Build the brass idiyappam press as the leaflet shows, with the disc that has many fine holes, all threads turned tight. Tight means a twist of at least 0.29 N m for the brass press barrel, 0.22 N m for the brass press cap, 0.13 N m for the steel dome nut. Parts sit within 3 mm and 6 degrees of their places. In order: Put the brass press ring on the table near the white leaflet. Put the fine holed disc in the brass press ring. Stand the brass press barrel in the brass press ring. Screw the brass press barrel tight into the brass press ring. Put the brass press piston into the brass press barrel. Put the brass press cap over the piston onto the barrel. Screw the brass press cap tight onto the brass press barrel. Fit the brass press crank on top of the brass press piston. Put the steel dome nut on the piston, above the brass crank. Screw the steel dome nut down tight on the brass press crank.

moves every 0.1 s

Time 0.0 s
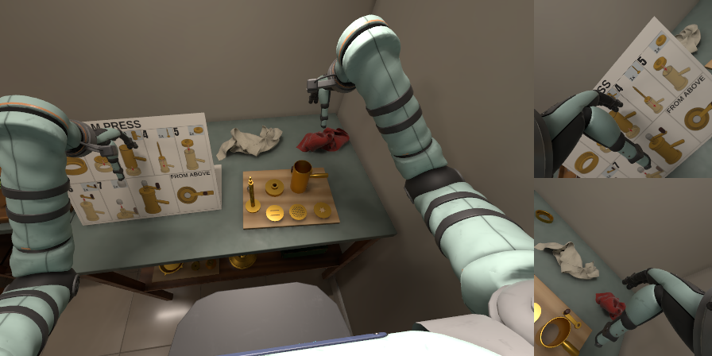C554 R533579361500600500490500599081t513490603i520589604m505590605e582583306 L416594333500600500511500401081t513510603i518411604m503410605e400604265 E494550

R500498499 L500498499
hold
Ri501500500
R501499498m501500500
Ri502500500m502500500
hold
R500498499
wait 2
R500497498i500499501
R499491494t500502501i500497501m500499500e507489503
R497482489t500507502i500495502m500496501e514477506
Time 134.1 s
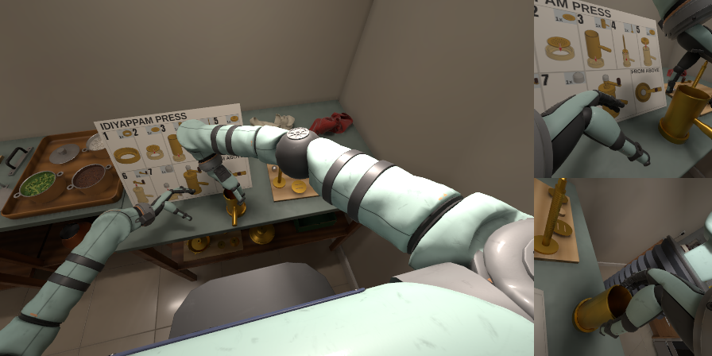C556 R474638330499600499578500438064t513501605i520578605m505578605e515572312 L439647325576564508511500401081t513507604i520414605m505414605e394610227 E487554

R501498500502447500500e500492503
R502499499501447499500
R502499499501447500500e514502509
R501499499500450500500
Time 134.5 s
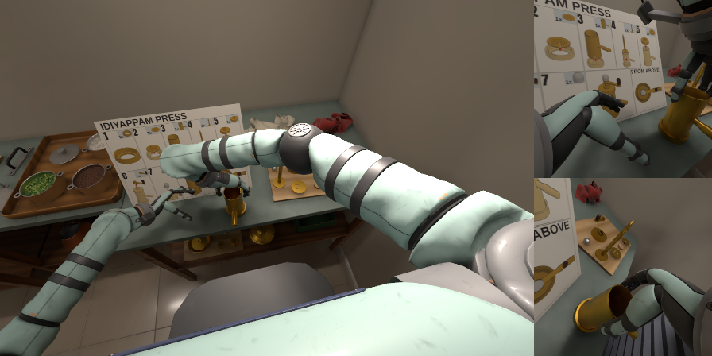C556 R474638331499600499599501516064t513501605i520578605m505578605e519570315 L439647325576564508511500401081t513507604i520414605m505414605e394610227 E487554

R501498499500459500500
R501498499500470500500
R501499499500485500500
hold
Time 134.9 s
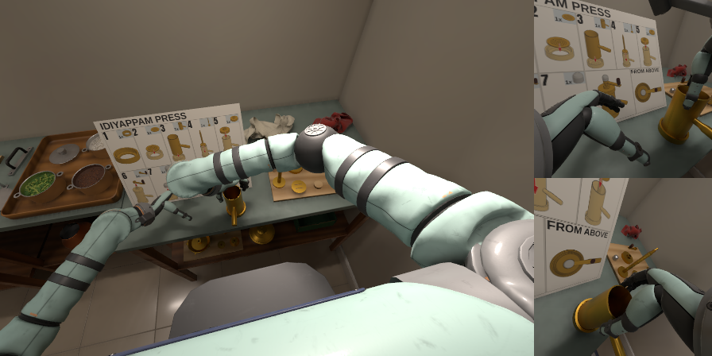C556 R473638331500600499581501558064t513501605i520578605m505578605e525574317 L439646325576564508511500401081t513507604i520414605m505414605e393610227 E487554

R501499499500500500500
hold
Rt500502500i500497500m500497500
Rt500504500i500495500m500495500
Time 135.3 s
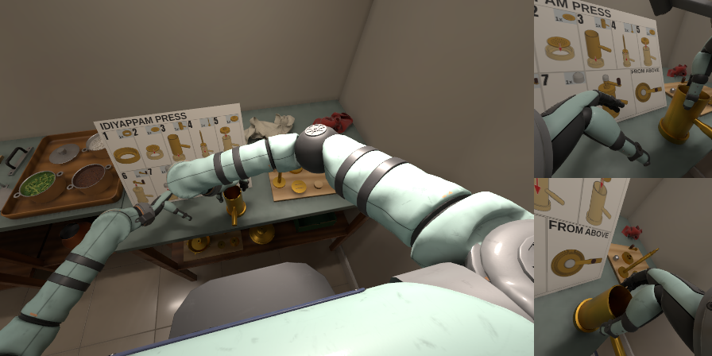C556 R474638330500600499581500559062t513502605i520576605m505576605e525574317 L439647325576564508511500401081t513507604i520414605m505414605e393610227 E487554

Rt500504500m500495500
Rt500504500i500495500m500495500
Rt500504500i500495500m500495500
Rt500504500i500495500m500495500
Rt499500500i501500500m500501500
R501498499t500506500i500497500m500497499
Rt501514499i500493500m500493499
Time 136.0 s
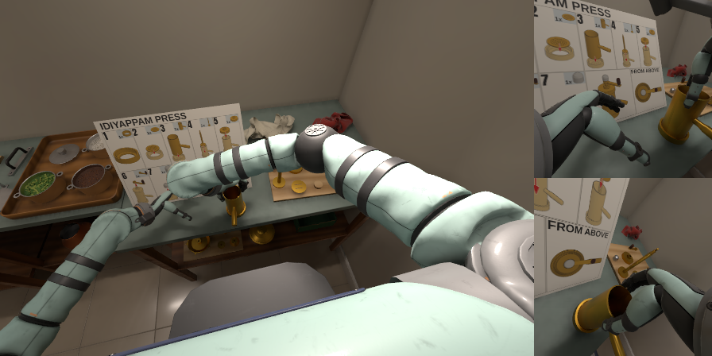C556 R474638330500600499581500558051t513507605i520571605m505571605e525574317 L439646325576564508511500401081t513507604i520414605m505414605e393610227 E487554

Rt501520498i499490499m500490498
R501499499
R501501499t501520497i499489499m500489498
R501503499500503501500
R501502499500513500500
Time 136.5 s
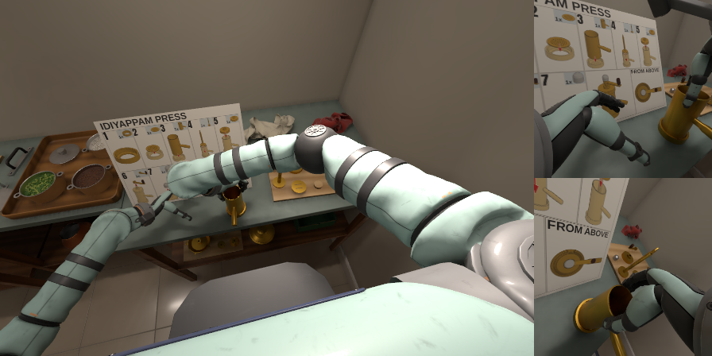C556 R473638331500600499582501557050t513508604i520570605m505570605e525574317 L439646325576564508511500401081t513507604i520414605m505414605e393610228 E487554

R501502499500526500500
R501502500500540500500
R501502499500550500500
R501502499500553500500
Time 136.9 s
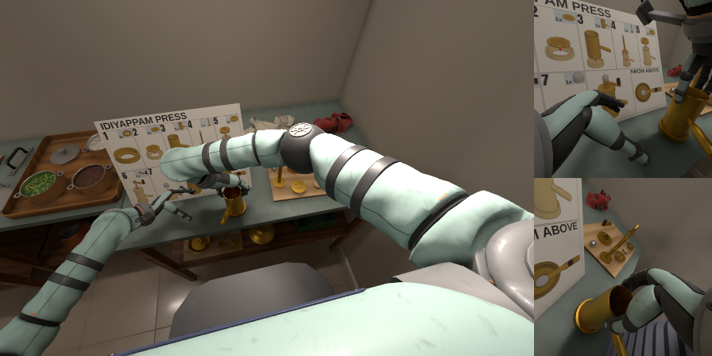C556 R473638331500600499600500504050t512508604i520570605m506571605e516570314 L439647326576564508511500401081t513507604i520414605m505414605e393610228 E487554

R501501499500553500500
R501502499500554501500
R501502499500554501500t503519498
R501502499500554500500
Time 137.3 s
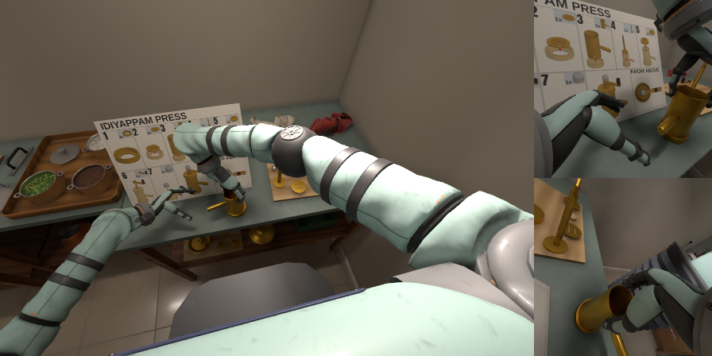C556 R473638331499600500572501430050t512508604i520570605m506571605e514570313 L439646326576564508511500401081t513507604i520414605m505414605e393610228 E487554

R501502499500554500500
R501502499500554500500
R501502500500554500500
R501502500500554500500
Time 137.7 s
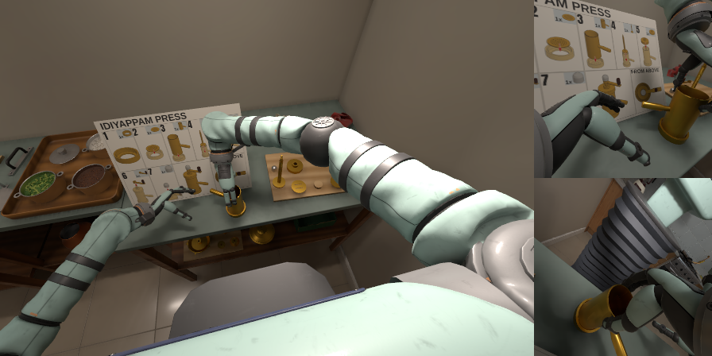C556 R473638331500600501498501400050t514508604i520570605m506570605e530571321 L439646326576564508511500401081t513507604i520414605m505414605e393610228 E487554

R502502500500554501500
R502502500500554501500
R501502500500554501500
R502502500500554500500
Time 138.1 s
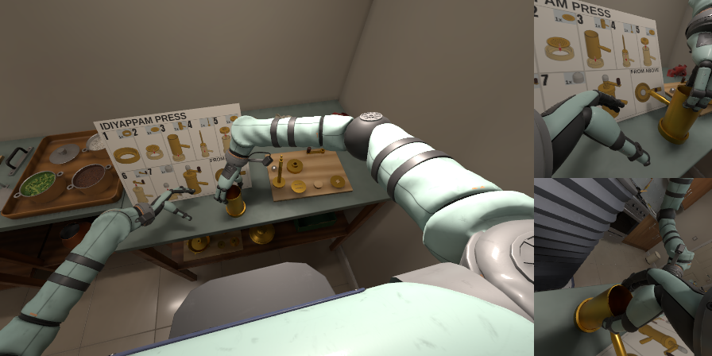C556 R473638331501600501426502433050t514508604i520570605m506570605e553572325 L439646326576564508511500401081t513507604i520414605m505414605e393610228 E487554

R502502500500553500500
R502502500500548501500
R502502499500543501500e513493501
R501503497499543500500e516528489
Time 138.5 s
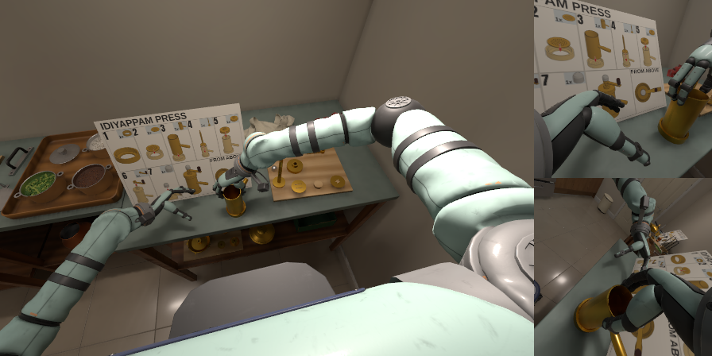C556 R473639331502600501400502500050t513508604i520570605m506570605e563566327 L439646326576564508511500401081t513507604i520414605m505414605e393610228 E487554

R502503498500548500500e513549481
R502502500501553501500
R502502500501555501500t504520498
R501502499501555500500
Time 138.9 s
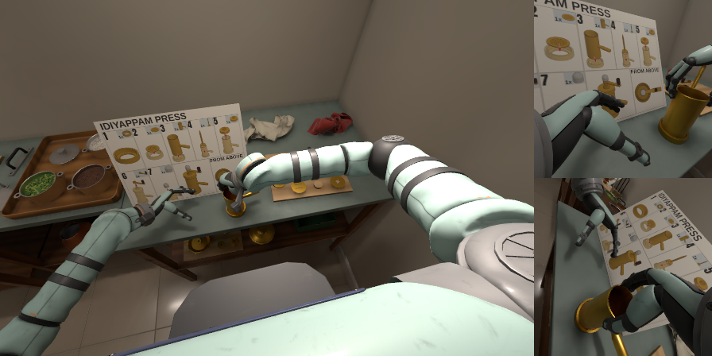C556 R473639331501600499428501569050t513508604i520570605m506570605e564585319 L439647326576564508511500401081t513507604i520414605m505414605e393610228 E487554

R501502499501554500500
R501501499501554500500e461535474
R501501499501554499500
R501501499501548499500
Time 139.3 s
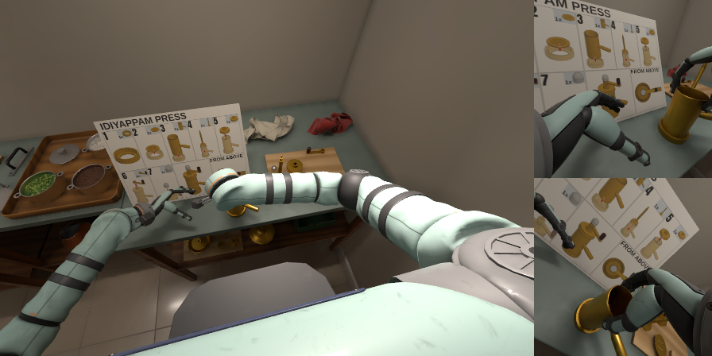C556 R473639331500600499502501600050t513507605i520569605m506570605e548600307 L439647326576564508511500401081t513507604i520414605m505414605e393610228 E487554

R501501498501539499500
R501501498501525499500
R501501498501511500500
hold
